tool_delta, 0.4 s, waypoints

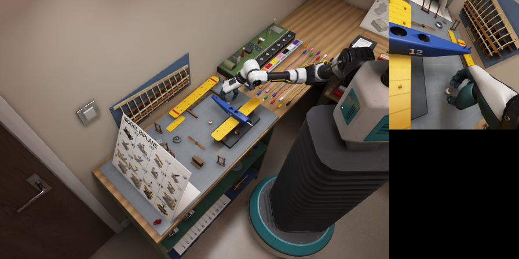R 142 1162 993, 2 100 0, -99 2 -10, 25, tips 15 27 124, 23 67 125, 6 67 125, -10 40 66, -22 39 59. Base. Camera 2071, -3 82 57, 100 4 0

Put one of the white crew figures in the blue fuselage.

R500501515500500500501t500500500i500500500m500500500r500500500l500500500 B500500500
